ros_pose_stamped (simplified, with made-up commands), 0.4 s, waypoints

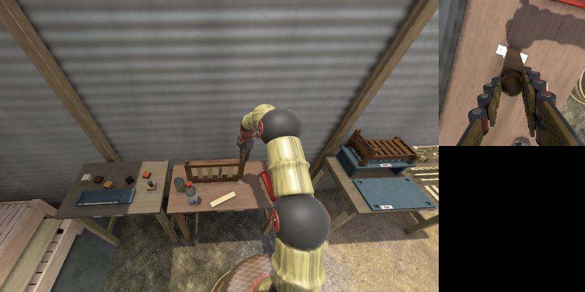R 717 -71 234, 0 0 -100, -95 -30 0, 26. Camera 59 178 1082, 67 -10 -73, -15 -99 0
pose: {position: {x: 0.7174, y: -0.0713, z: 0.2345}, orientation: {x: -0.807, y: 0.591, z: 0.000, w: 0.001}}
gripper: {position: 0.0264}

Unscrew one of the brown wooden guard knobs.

pose: {position: {x: 0.7170, y: -0.0699, z: 0.2347}, orientation: {x: -0.976, y: 0.220, z: -0.003, w: 0.001}}
gripper: {position: 0.0169}
